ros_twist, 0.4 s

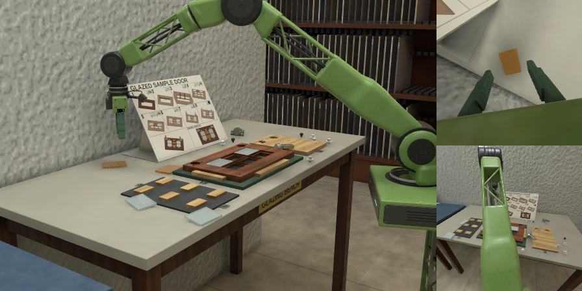R 1029 10 97, -1 0 -100, -44 90 0, 68. Base. Camera 364 1616 497, 19 -95 -25, -98 -20 0

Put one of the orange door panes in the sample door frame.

twist: {linear: {x: 0.057, y: 0.022, z: -0.113}, angular: {x: 0.00, y: -0.01, z: 0.02}}
gripper: {position: 0.068}
cmd_vel: {linear: {x: 0.000, y: 0.000}, angular: {z: 0.000}}
